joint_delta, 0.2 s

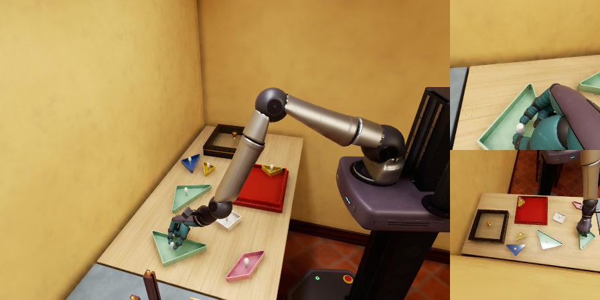R joints 3 71 19 84 44 -32 2, 710 97 41, 38 38 -84, 71 -71 0, 6, tips 15 32 124, 15 62 126, 6 43 74, -10 40 66, -22 39 60. Torso joints 756. Base. Camera 479 767 834, 6 -85 -52, -100 -6 -2

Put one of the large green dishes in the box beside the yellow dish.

R500501500500499499501496t500502500i501497500m499501500r500500500l500500500 B500500500
